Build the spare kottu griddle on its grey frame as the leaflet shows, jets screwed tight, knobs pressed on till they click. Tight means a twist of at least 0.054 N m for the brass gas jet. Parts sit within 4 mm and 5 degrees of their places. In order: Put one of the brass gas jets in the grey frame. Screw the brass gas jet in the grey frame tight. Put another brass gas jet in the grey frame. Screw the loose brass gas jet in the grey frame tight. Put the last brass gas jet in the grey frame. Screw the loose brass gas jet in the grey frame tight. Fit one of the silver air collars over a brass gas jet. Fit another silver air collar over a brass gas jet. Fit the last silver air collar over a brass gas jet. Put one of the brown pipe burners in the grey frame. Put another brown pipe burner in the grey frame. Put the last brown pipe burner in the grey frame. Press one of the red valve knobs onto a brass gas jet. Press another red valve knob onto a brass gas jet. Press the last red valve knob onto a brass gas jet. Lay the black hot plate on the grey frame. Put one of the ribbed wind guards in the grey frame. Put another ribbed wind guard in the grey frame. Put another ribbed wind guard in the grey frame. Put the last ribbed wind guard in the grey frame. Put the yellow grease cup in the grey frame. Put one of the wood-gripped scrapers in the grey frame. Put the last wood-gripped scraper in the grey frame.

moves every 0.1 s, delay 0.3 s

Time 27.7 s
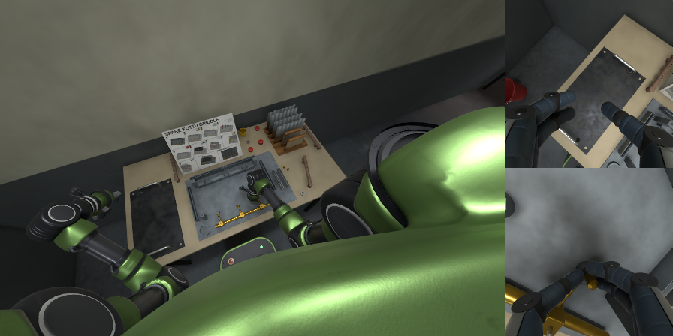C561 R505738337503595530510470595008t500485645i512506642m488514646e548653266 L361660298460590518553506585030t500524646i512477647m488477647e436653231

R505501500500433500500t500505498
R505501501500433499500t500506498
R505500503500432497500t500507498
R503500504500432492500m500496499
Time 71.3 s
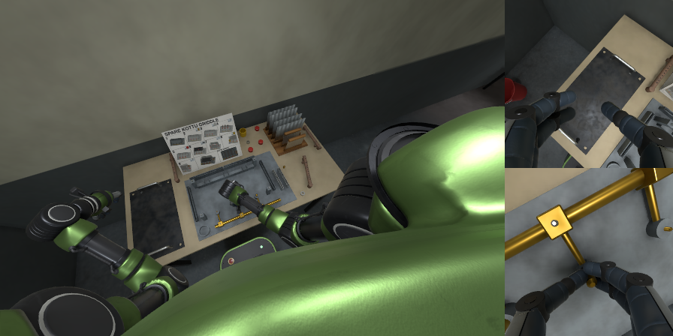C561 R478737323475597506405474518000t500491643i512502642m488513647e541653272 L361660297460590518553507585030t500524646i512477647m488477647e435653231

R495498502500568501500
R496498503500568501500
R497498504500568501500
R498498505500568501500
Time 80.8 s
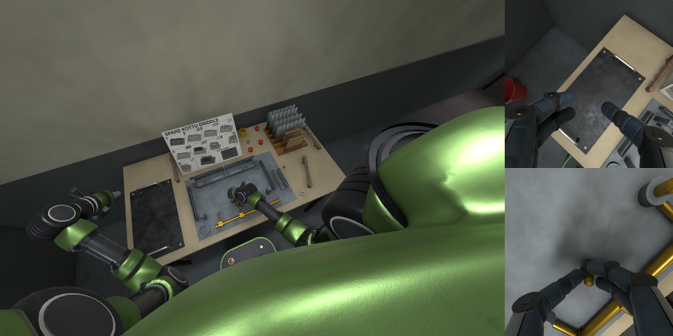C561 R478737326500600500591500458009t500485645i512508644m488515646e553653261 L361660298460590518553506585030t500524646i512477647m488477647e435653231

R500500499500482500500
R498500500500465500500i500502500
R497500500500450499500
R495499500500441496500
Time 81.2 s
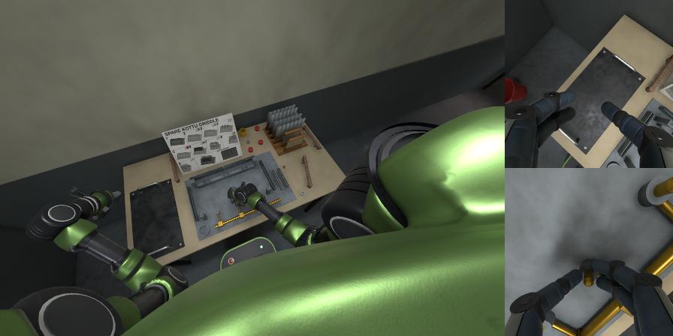C561 R478737326500600500592500460014t500483645i512514646m488516646e553653262 L361660298460590518553506585030t500524646i512477647m488477647e435653231

R495499499502436490500
R495499497507433483500
R496500495511433482500
R497499494513433485500
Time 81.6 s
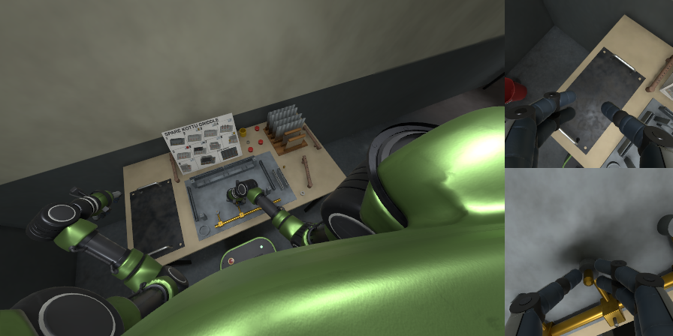C561 R477737326503600501599497516015t500483645i512516646m488516646e546653268 L361660298460590518553507585030t500524646i512477647m488477647e435653231

R499499494510433491500
R501499495506433496500
R503500496502433498500
R503500496500433499500
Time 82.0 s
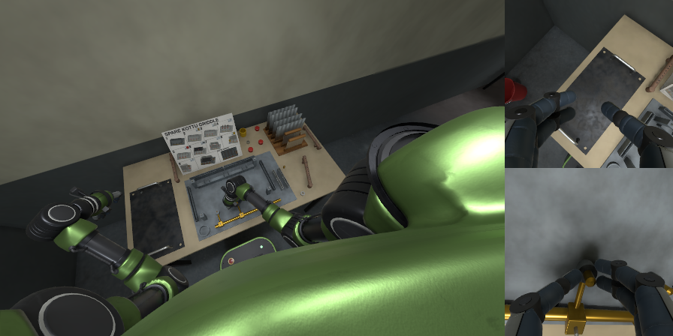C561 R476737325513597522556474579015t500483645i512516646m488516646e541653272 L361660297460590518553507585030t500524646i512477647m488477647e436653230

R504500497500433500500
R504500497500433500500
R505499498500433500500
R505499498500433499500
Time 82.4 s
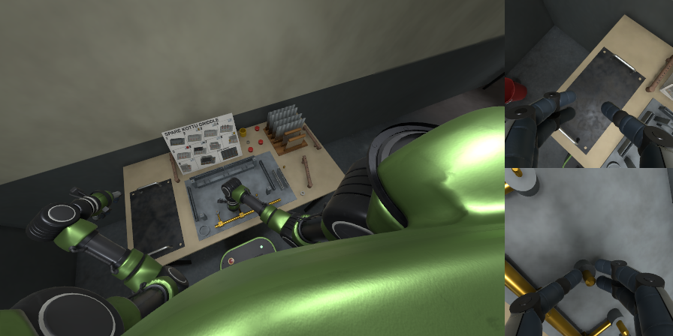C561 R476737324494595529482470594015t500483645i512516646m488516646e541653272 L361660298460590518553506585030t500524646i512477647m488477647e435653231

R504499499499433498500t500501500
R504500500498432495500
R503500501499432488500
R502499501501433481500
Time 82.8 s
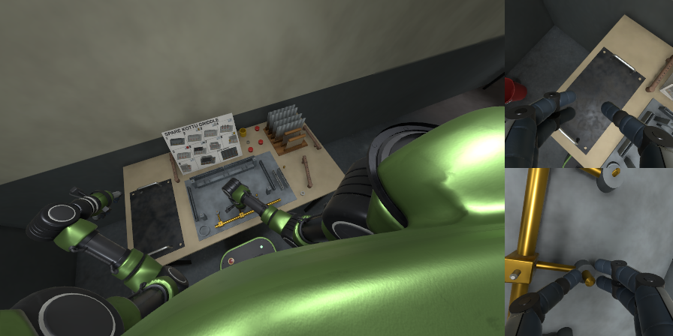C561 R477737323475595516421470553016t500483645i512516646m488516646e542653272 L361660298460590518553506585030t500524646i512477647m488477647e436653231

R500499500505433479500
R501499499507433482500
R502499500508433488500
R504499500506433494500
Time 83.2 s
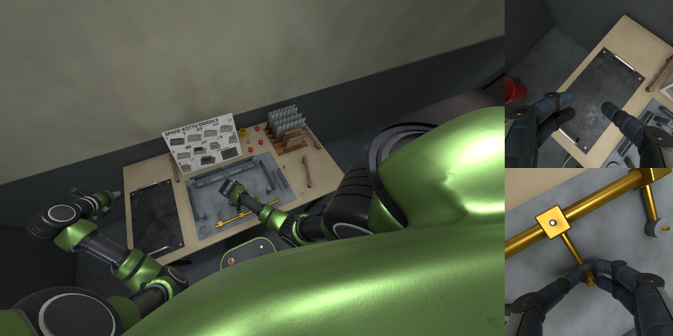C561 R478737323484599497403484480015t500484645i512516646m488516646e537653274 L361660297460590518553507585030t500524646i512477647m488477647e435653231

R504499501503445498500t500505500i500496500m500496500
R503499501501466500500
Ri500496500
Rt500501500i500501500m500501500
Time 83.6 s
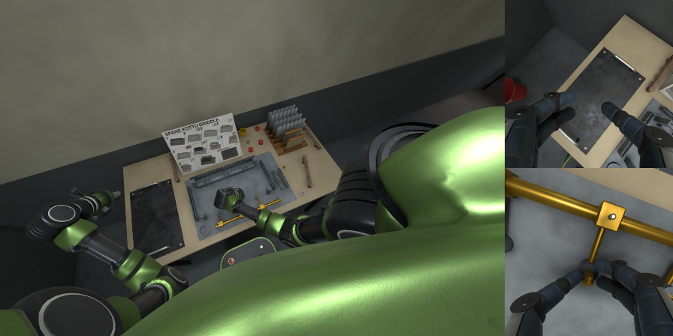C561 R479737324500600499446499416015t500484645i512516646m488516646e543653270 L361660297460590518553506585030t500524646i512477647m488477647e436653231

Rt500505498i500497499m500497499
Rt500507497i500496498m500495498
R500500498500512500500
R499500497500533500500t500508497i500496499m500494498
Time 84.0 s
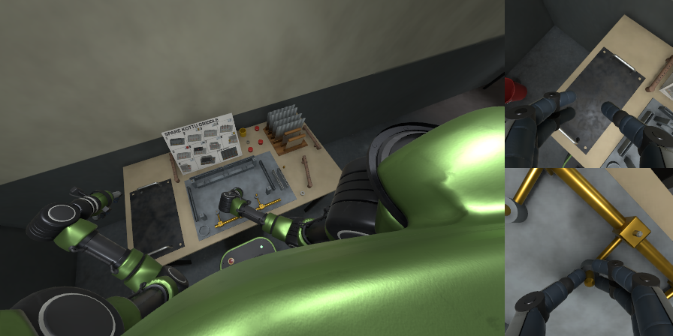C561 R479737324500600500464500407009t500487646i512513646m488513646e545653269 L361660298460590518553507585030t500524646i512477647m488477647e435653231

R499499497498553502500t500509496i500496499m500493498
R498499497496564505500t500511495i500495498m500492497
R499499498493567510500t500512494i500495498m500491496
R499499498492567517500t500513494i500496498m500489496
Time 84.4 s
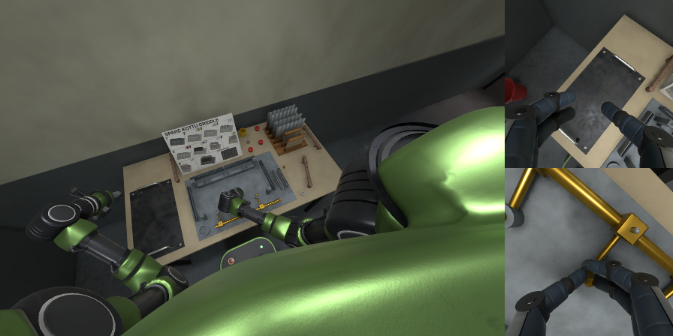C561 R479737324500600500446500416004t500489645i512508645m488512646e540653271 L361660298460590518553507585030t500524646i512477647m488477647e435653231

R499499498494567520500t500514493i500496498m500488495
R498499498498568519500i500497499
R497499498501568513500t500513494
R496498499501569506500t500512495m500487494
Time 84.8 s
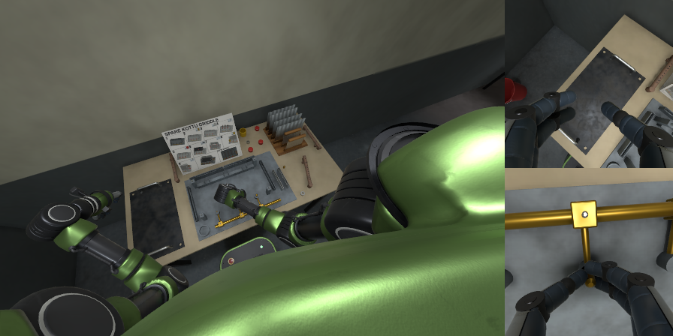C561 R479737323484599498404484478000t500490644i512503642m488512646e539653273 L361660297460590518553506585030t500524646i512477647m488477647e436653230

R495498500500568502500m500486494
R495498501500568501500
R495498502500568501500
R496498503500568501500
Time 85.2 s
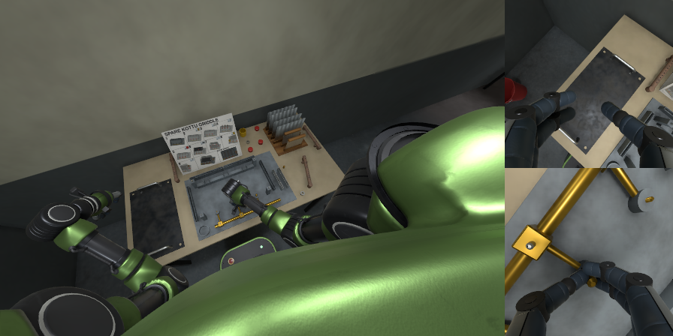C561 R477738323476596516420471552000t500491643i512501642m488513646e541653272 L361660298460590518553507585030t500524646i512477647m488477647e435653231

R497498504499568501500
R498498504499568501500
R499498505498569501500
R501498505495569503500
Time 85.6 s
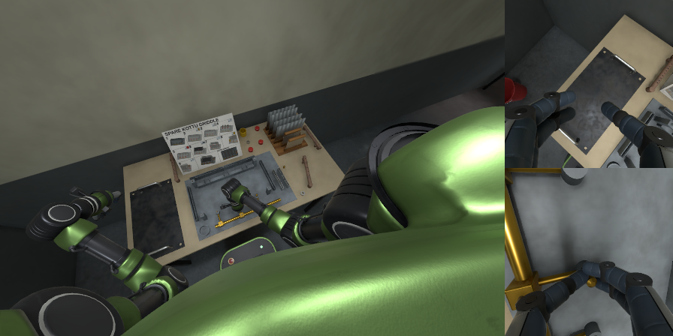C561 R476737324494596529481470594000t500491644i512501642m488513646e541653273 L361660298460590518553506585030t500524646i512477647m488477647e436653231

R503498506490568508500
R505498505487568515500
R507498505488568518500m500484493
R508499502492568517500t500512495
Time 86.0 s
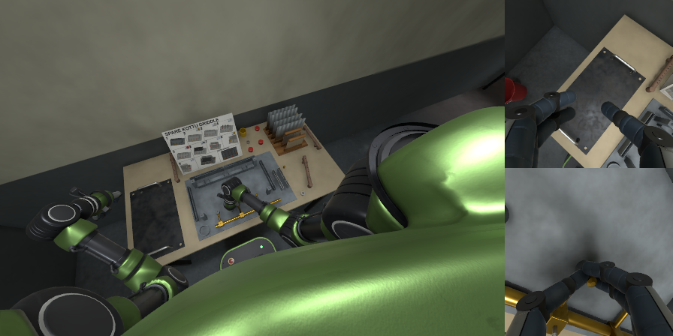C561 R476737325514597522554474580000t500491644i512501642m488513647e541653273 L361660298460590518553506585030t500524646i512477647m488477647e436653231

R507499500497566513500
R507499498500562507500i500498499
R505499496500555503500t500509496m500488495
R503499497500537502500t500504499i500499500m500496499
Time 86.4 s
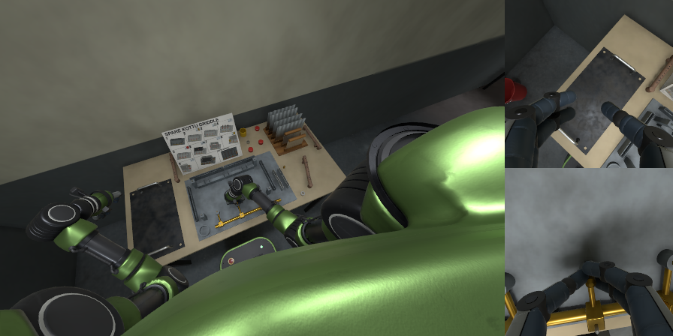C561 R477737326504600501598496518000t500491644i512501642m488512646e548653266 L361660297460590518553506585030t500524646i512477647m488477647e436653230

R501500497500520501500t500500499i500501500m500501500
Rt500499499i500503500m500502500
Rt500498499i500504500m500503499
Rm500502500
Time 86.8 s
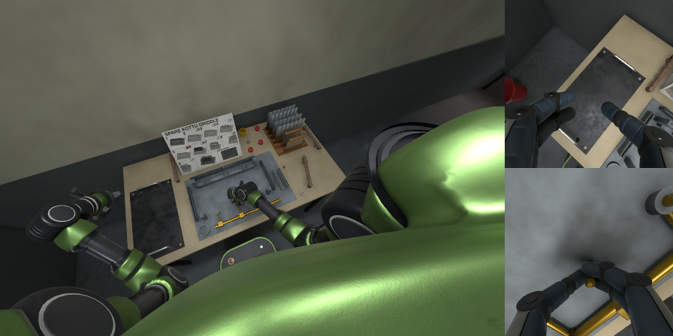C561 R478737326500600499592500461000t500490645i512501642m488513647e552653262 L361660297460590518553506585030t500524646i512477647m488477647e436653231

Rt500499500
Rm500500501
R501499499501497500500m500499500
R501499499500482500500m500499500
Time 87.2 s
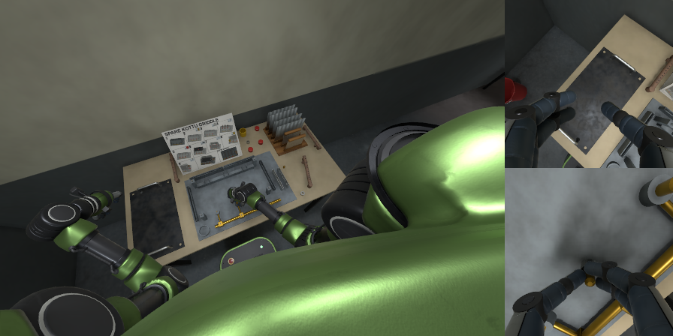C561 R478737326500600499591500458006t500487644i512504642m488516646e552653262 L361660298460590518553507585030t500524646i512477647m488477647e435653231

R500499499500465500500
R498499500500450499500
R496500499501440495500
R495499499501441492500
